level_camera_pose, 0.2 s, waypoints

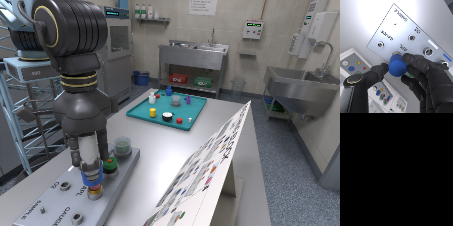R -157 296 334, -1 100 1, -40 -1 92, 41, tips 0 -30 176, 30 23 177, 0 34 179, -30 23 177. Base. Camera 439, 3 43 90, 100 -6 0
R461574334499600501460499592041t500500500i500500500m500500500r500500500 B500500500

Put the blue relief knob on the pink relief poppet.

R461574334499600501460499592026t500504499i500501500m500488497r500501500
